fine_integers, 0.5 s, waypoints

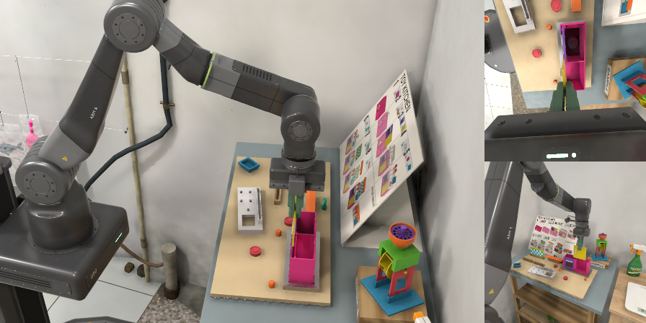R 590 52 185, 0 0 -100, 98 20 0, 3. Base. Camera 803 -1018 1090, -24 78 -58, 95 30 0
58951,5174,18460,-19825,-24336,-14,298,0,0,0

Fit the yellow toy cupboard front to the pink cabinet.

59529,3843,17651,-19850,-24378,11,0,0,3,0
